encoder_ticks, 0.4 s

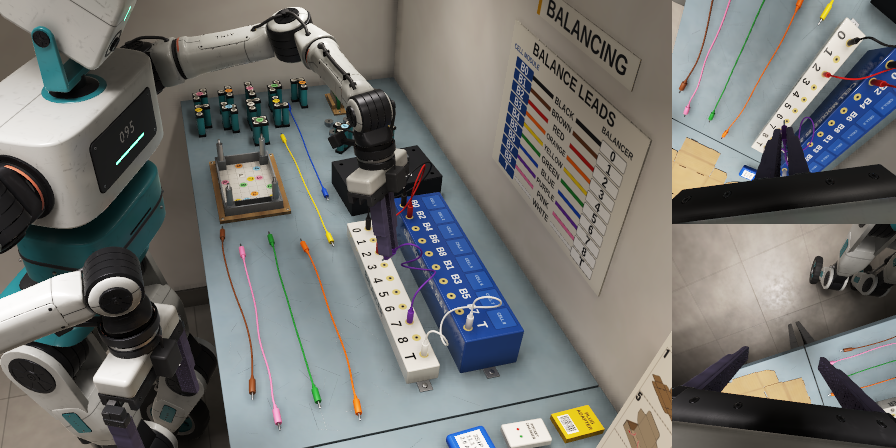R joints 119 83 -103 116 -83 98 -146, 379 -400 193, 9 0 -100, 0 100 0, 128. L joints 105 18 -103 72 102 -74 34, 589 62 168, 19 -12 -97, 32 94 -6, 11. Torso joints 355. Base. Camera 730 -879 982, -19 75 -63, 97 25 0
3398,2992,877,3370,1104,3163,382,128,3240,2251,876,2869,3204,1201,2439,11,355,0,0,2048

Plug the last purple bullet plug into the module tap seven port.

3397,2992,876,3370,1103,3162,382,128,3305,2168,793,2928,2942,1355,2889,1,356,0,0,2048
